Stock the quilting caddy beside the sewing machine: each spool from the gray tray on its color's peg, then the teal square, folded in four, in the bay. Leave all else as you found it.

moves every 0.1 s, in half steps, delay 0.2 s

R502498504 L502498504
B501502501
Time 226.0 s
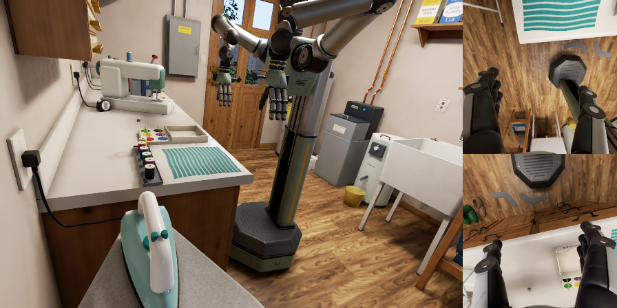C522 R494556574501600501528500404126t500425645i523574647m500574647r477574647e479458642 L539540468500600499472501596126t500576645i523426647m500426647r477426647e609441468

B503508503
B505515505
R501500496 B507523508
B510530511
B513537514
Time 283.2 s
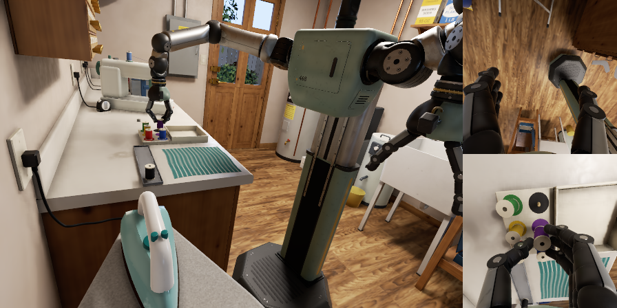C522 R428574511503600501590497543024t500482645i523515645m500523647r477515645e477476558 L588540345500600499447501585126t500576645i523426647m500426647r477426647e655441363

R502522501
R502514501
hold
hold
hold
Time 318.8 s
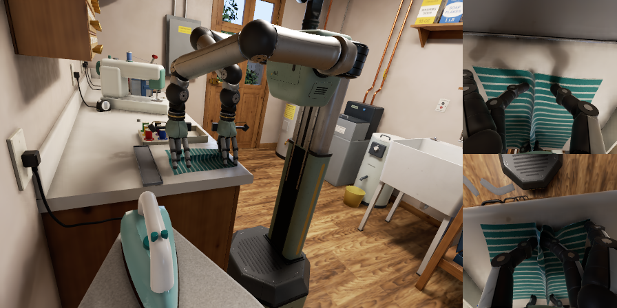C522 R503592473500600499541500409000t500488645i523578645m500505647r477587641e468486529 L457590455500600499460501592034t500527645i523398630m500475646r477398629e516487423

hold
Lt500499500m500500501
hold
Lt500498500m500501501
Lt500495500m500504501
Lt500495500
L502502502t500495500m500505500
Lt500495500m500505500
Lt500495500m500505500
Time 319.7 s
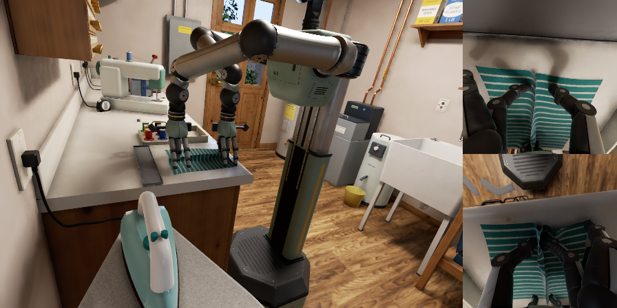C522 R503592473500600499541500409000t500488645i523578645m500505647r477587641e468486529 L457590455500600499460501592026t500523645i523398630m500478646r477398629e516487423

Lt500495500m500504500
L504504501t500495500m500504500
Lt500495500m500504500
L504502501t500494500m500504500
Lm500504500
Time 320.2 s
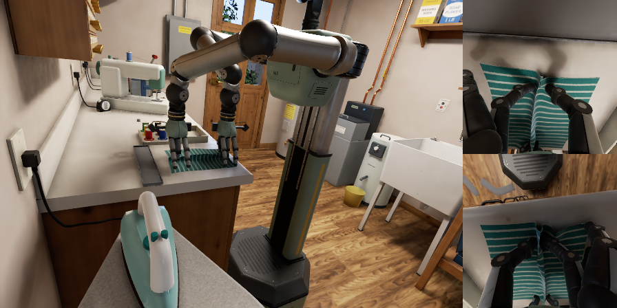C522 R503592473500600499541499409000t500488645i523578645m500505647r477587641e468486529 L457590456500600500460500592015t500517645i523398630m500484646r477398629e516487423

Lt500494499m500505500
L502504498t500494499m500505500
Lm500505500
Lt500495500m500505500
Lt500495500m500501500
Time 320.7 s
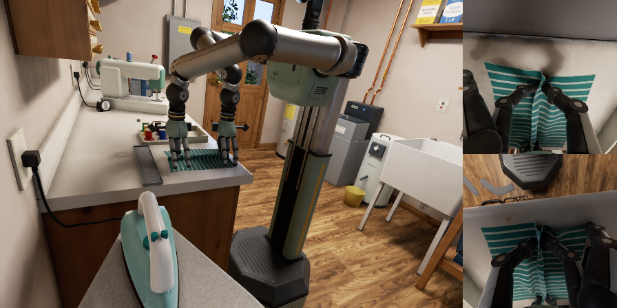C522 R503592473500600499541499409000t500488645i523578645m500505647r477587641e468486529 L457590455500600500460500592004t500511645i523398630m500489646r477398629e516487423

L502502500t500498499m500502499
Lt500487494i500502501m500519491r500502502
Lt500478487i500505504m500533480r500504504
Lt500473483i500506505m500539473r500506505
Li500506505r500506505
Li500506505r500506505
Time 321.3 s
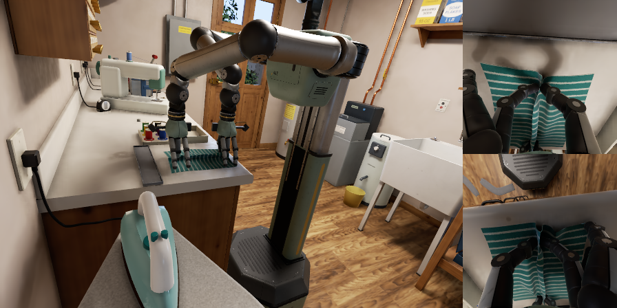C522 R503592473500600499541499409000t500488645i523578645m500505647r477587641e468486529 L457590456500600500460500592000t500509645i523401632m500492646r477400631e516487423

Li500507505r500507505
Li500507504r500507505
Li500506504r500507504
Li500507504r500507504
Li500507504r500507504
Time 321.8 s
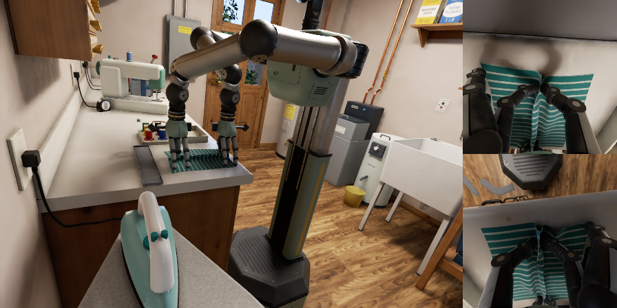C522 R503592473500600499541499409000t500488645i523578645m500505647r477587641e468486529 L457590456500600500460500592000t500509645i523411640m500492646r477410639e516487423

Li500504502r500507504
Li500503502r500506503
Li500503501
Li500502501
Lr500502501
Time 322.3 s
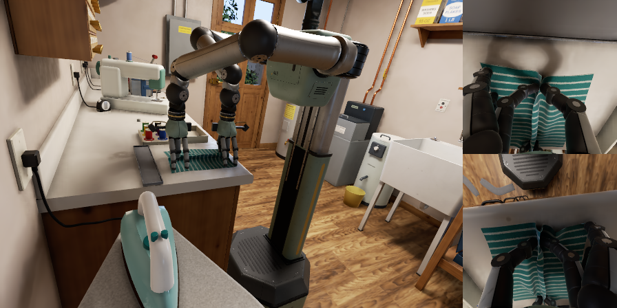C522 R503592473500600499541499409000t500488645i523578645m500505647r477587641e468486529 L457590456500600500460500592000t500509645i523418644m500492646r477420644e516487423

Li500502501
Li500502500
hold
Li500501500
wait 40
R499482504 L504484501
R497462505 L507462497
R500444498 L510444490
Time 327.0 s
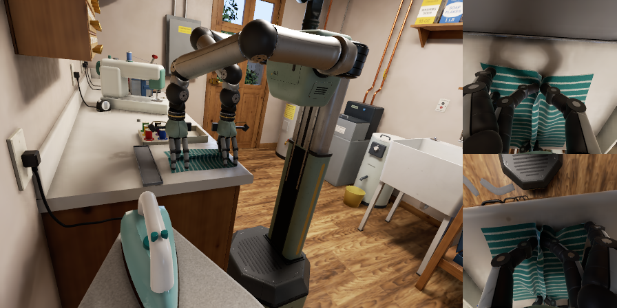C522 R503591473500600500541500409000t500488645i523578645m500505647r477587641e468486529 L457590455500600500460500592000t500509645i523422645m500492646r477422645e516487423

R509436488502500500500e510444492 L515436481
R515436470502500500500e525434473 L521438468
R522444456e528452465 L524446458
R523450450e526472465 L523450450
R521452451e529476463 L523452452
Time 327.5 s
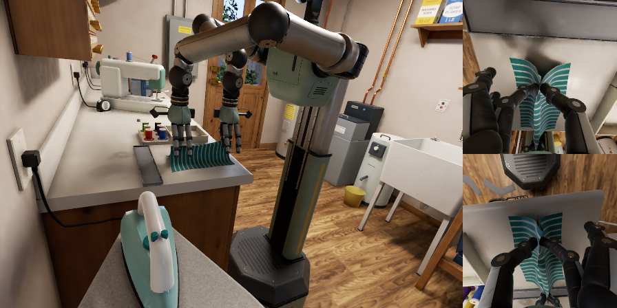C522 R504576469500600500541500409000t500488645i523578645m500505647r477587641e470474528 L460575450500600499460501592000t500509645i523422645m500492646r477422645e520478417

R519458459e527476469 L521458460
R517466469e526474475 L517466469e520476482
R510482484e515482487 L509482486e510482494
hold
hold
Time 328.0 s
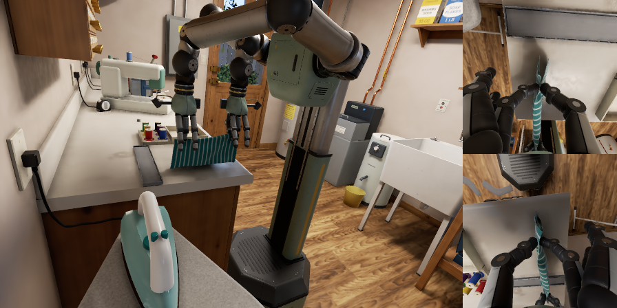C522 R509566458500600501541501409000t500488645i523578645m500505647r477587641e477466519 L465564438500600499460500592000t500509645i523422645m500492646r477422645e529470408

L500500502
hold
hold
hold
hold
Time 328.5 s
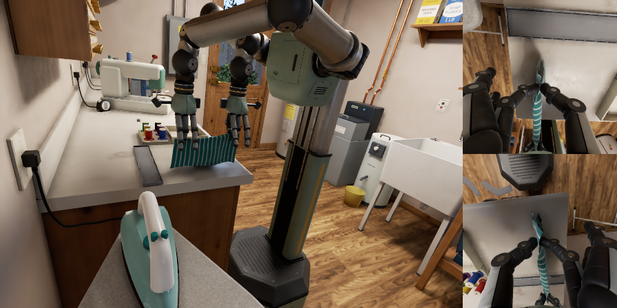C522 R509566458500600500541500409000t500488645i523578645m500505647r477587641e478465519 L465564438500600499460501592000t500509645i523422645m500492646r477422645e529469408

R502498502
hold
hold
hold
hold
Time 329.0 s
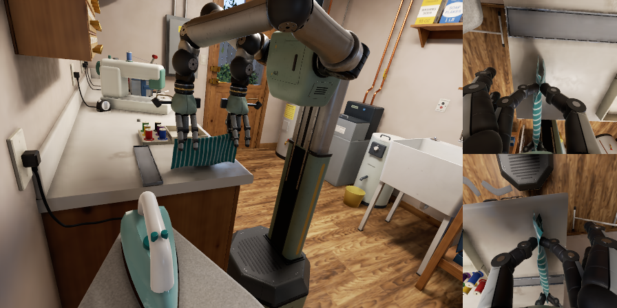C522 R509566457500600500541500409000t500488645i523578645m500505647r477587641e478465519 L465564438500600499460501592000t500509645i523422645m500492646r477422645e529469408

hold
hold
hold
R496504518 L494502517502498500500
R489510532 L489508532
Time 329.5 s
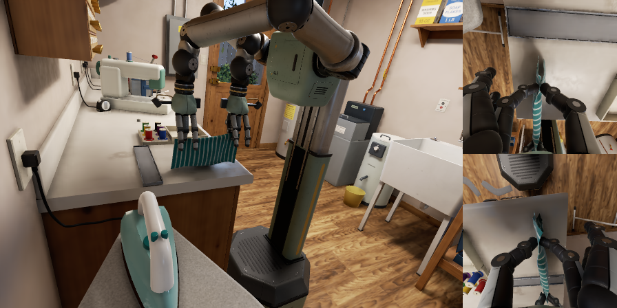C522 R509566457500600500541500409000t500488645i523578645m500505647r477587641e478465519 L465564438500600499460501592000t500509645i523422645m500492646r477422645e529469408

R482518543 L484516544
R481524547 L479522547
R484528544 L482528545
R487532540 L485532540
R488536536 L488534536
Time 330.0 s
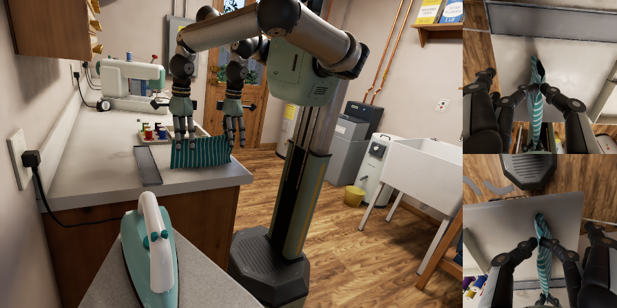C522 R505570466500600500541500409000t500488645i523578645m500505647r477587641e473467525 L461569447500600500459500591000t500509645i523422645m500492646r477422645e524472413

R486538536e482518525 L488536536
R486536536e485518523 L486536536
R485536538e484518525 L485536538
R485534540 L485532540
R485530542 L485528540
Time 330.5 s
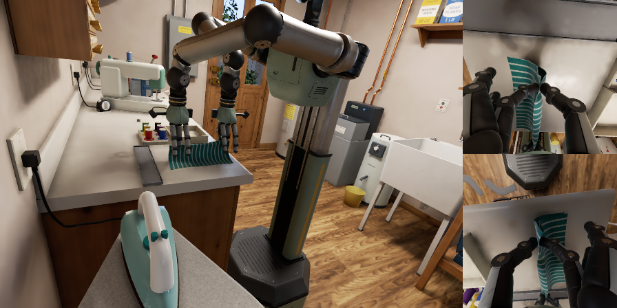C522 R501580476500600500541500409000t500488645i523578645m500505647r477587641e468473531 L457579457500600500459500591000t500509645i523422645m500492646r477422645e518479421

R487522540 L486522536
R488516534 L489516532
R494508519 L493506521
hold
R502498498 L504498499
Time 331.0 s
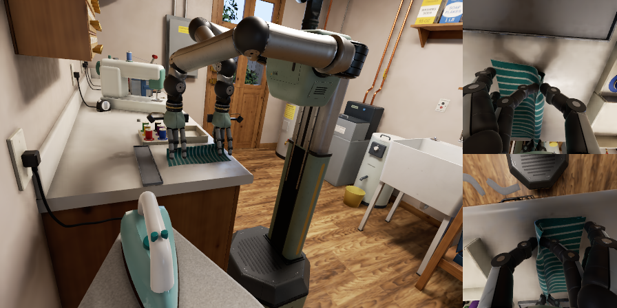C522 R496587486500600500541500409000t500488645i523578645m500505647r477587641e464477540 L452585467500600500459500591000t500509645i523422645m500492646r477422645e513484431

hold
hold
hold
hold
hold
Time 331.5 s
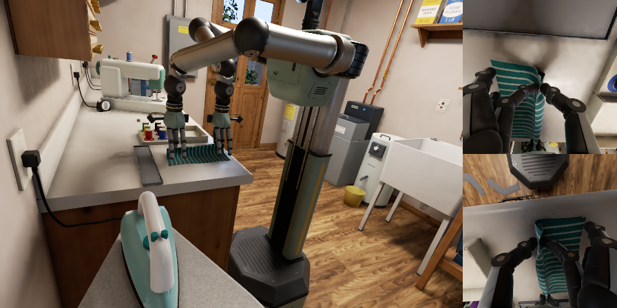C522 R496587486500600500541500409000t500488645i523578645m500505647r477587641e464477540 L453585467500600500459500591000t500509645i523422645m500492646r477422645e512485432

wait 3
R502500502
R498502508t500523487i500503499m500465475r500504497 L498502508t500477486i500497499m500534478r500497498
R497502516t500511494i500513494m500483489r500508494 L497504514t500490494i500487493m500517491r500487493
R494504519t500498499i500515492m500504498r500514489 L496504518t500504499i500484491m500498499r500481488
R494504519t500495500i500515490m500511500r500513490 L494504519t500508500i500482489m500492501r500483489
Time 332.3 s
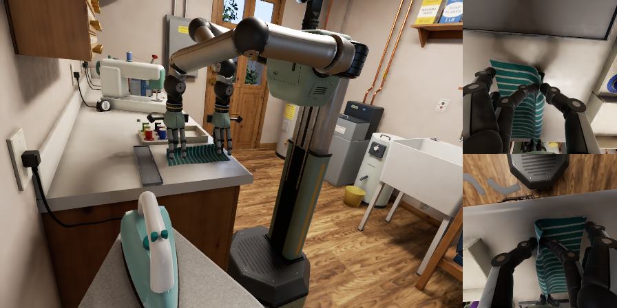C522 R496588487500600500541500409000t500488645i523579644m500505647r477587641e464477541 L452586467500600501459499591000t500509645i523422645m500492646r477422645e512485433

R496504520t500493501i500510493m500512501r500511491 L494504517t500509501i500486489m500490502r500487490
R496504518i500509493r500506495 L494504517t500507501i500491493m500493502r500492494
R494504517t500497501i500506495m500503501r500507494 L496504518t500503500
R494502517t500498500m500502500r500504496 L497502516t500502500m500499500
R497484512t500497500m500502500r500504496 L497484512t500503500m500497500
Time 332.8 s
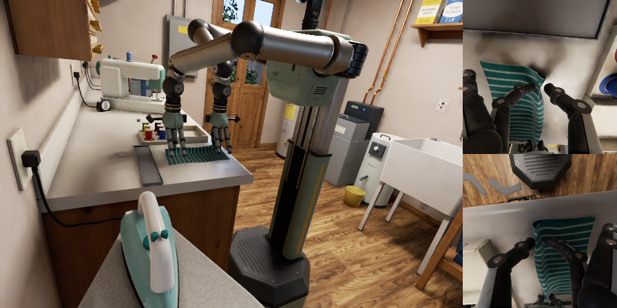C522 R494589492500600500541500409016t500483644i523599632m500516646r477598634e462478546 L450587472500600500459500591015t500517645i523399631m500484647r477399631e510487438

R499462506t500498500r500502498e501470515 L501462506t500501500m500499500
R498442500498498500500t500495500m500504500e504456519 L507442495500498500500t500504500m500496500
R497436497498494500500t500493500m500507500 L515436489500494500500t500507500m500493500
R493454496500482502500t500490500m500510500 L520454484500482498500t500510500m500490500
R490478498497470503500t500489500m500511500 L525480481503470497500t500512500m500489500
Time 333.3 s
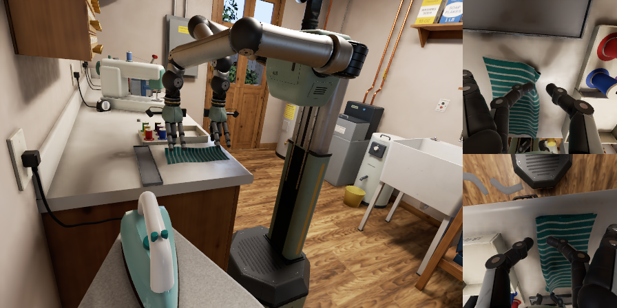C522 R492582494500600499541499409022t500479645i523603629m500519647r477603629e462472550 L449581475500600500458500591021t500520645i523397629m500481647r477397629e510483439

R488492499497466505500t500491500m500509500 L527494481505466495500t500510500m500491500
R484494500497464505500t500494500 L529498480505466495500e511500468
R484496500497466503500 L531498478505466495500e513492468
R484496500495466505500 L533498479505464495500e516496463
R484496498495464505500 L535498479503464495500
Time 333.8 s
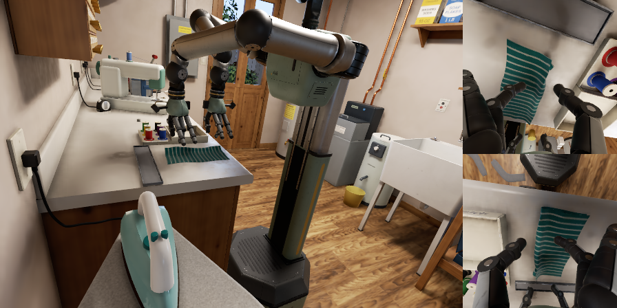C522 R488576494498600496564499423048t500467645i523603629m500532647r477603629e462467554 L455575470502600503437499577047t500533645i523397629m500468647r477397629e514480430

R484496498497464505500 L533498481503466495500
R484498497497466505500 L531500480505466495500
R486500497495466503500e502494511 L533500483505464497500
R487500495495464503500e499496512 L532500487505464497500e521504468
R487500493495464503500e497502512 L531502490505466497500e520494474
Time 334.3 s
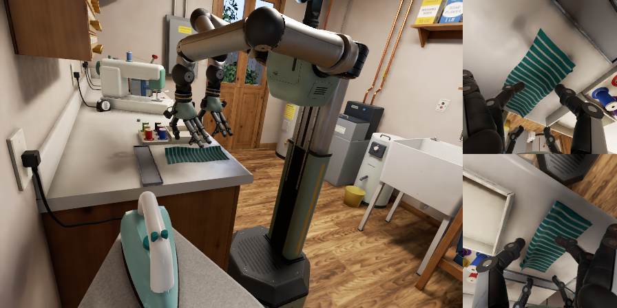C522 R483575493496600491586499448050t500466645i523603629m500533647r477603629e462466559 L464575464504600509414499552050t500535645i523397629m500467647r477397629e519481418

R486502491495466503500 L528502494505466497500
R484504488494466501500 L526502495507464497500
R487506483494466501500 L523502497506464499500
R487506483494464501500 L521502498506464499500
R490506481494464501500 L523504499506466499500
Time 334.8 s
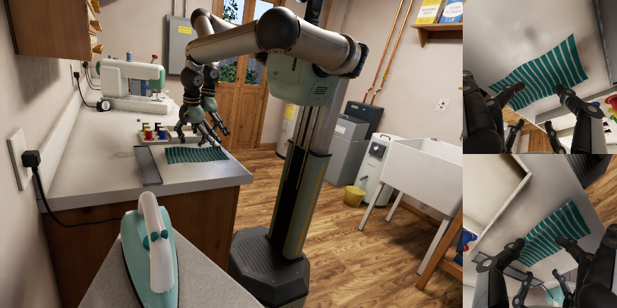C522 R479576491498599485598499480050t500466645i523603629m500533647r477603629e462465562 L471575461502599515402499520050t500535645i523397629m500467647r477397629e526482408

R490508481494464501500 L524504501506466499500
R488508479494464501500 L524504501506464499500
R490508479494466501500e501504488 L524504501506464499500
R490508481494466501500 L524504501504466499500
R490506481496466501500 L524504503504468499500
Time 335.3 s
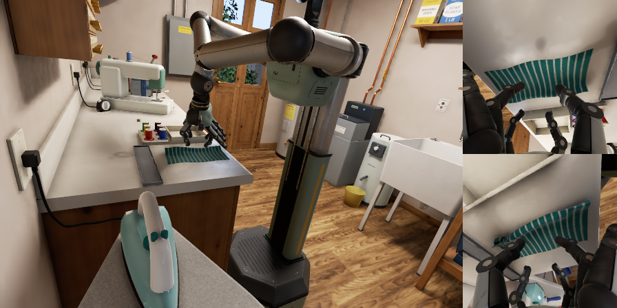C522 R475578485504598480599499514050t500466645i523603629m500533647r477603629e461468563 L476577461496598520401499486050t500535645i523397629m500467647r477397629e533487400

R491506486496474499500 L520502504504474501500
R496504491496482499500 L514502501504482501500
R499502496 L508500502502490500500
R500500500500498502500
hold
